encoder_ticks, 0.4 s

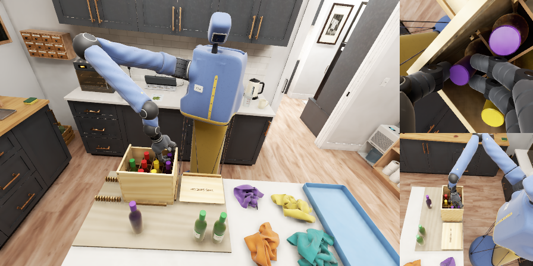R joints 112 30 -124 121 -53 26 -156, 549 -73 246, -34 16 -93, 84 -40 -38, 21, tips 0 -29 177, 15 14 177, -15 14 177. Torso joints 858. Base. Camera 1250 305 1016, -77 -22 -59, -34 94 9
3327,2395,634,3422,1447,2344,269,21,0,-29,177,15,14,177,-15,14,177,858,0,0,2048

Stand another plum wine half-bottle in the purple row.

3329,2396,636,3422,1446,2347,268,6,0,-12,171,15,7,175,-15,3,173,858,0,0,2048
